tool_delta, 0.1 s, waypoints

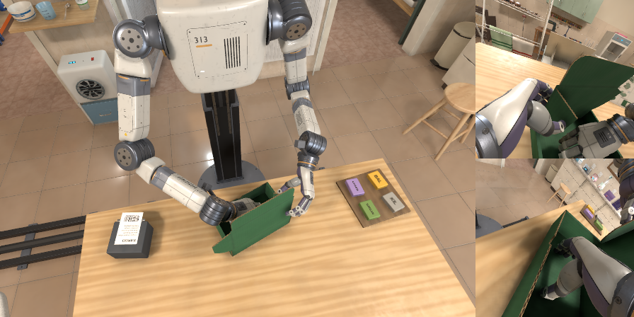R -13 946 390, 2 100 0, 87 -1 49, 85, tips 15 -3 124, 21 96 125, 4 97 125, -12 97 122, -28 97 106. L 121 801 364, -73 55 -41, -49 0 87, 47, tips 14 -14 124, 21 -77 126, 4 -75 125, -13 -76 122, -28 -90 109. Base. Camera 1762, -3 82 56, 100 4 0

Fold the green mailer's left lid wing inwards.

R501500508502500500499t501504501i500500500m499506501r500499500l500501499 L503497504500502500497t501501500i500503500m500503500r500503500l500500500 B500500500
